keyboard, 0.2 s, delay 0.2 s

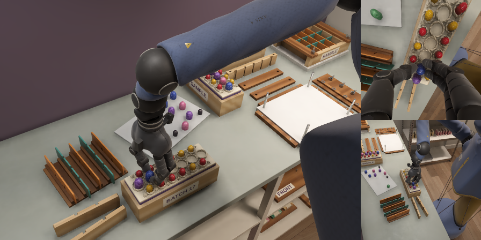R -46 742 571, 0 100 0, 78 0 -63, 13, tips 0 -20 176, 15 12 176, -15 20 178. Camera 866, 3 69 72, 100 -4 0

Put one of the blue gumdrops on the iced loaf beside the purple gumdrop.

> x1 thumb 0 -5 1 middle 0 4 2
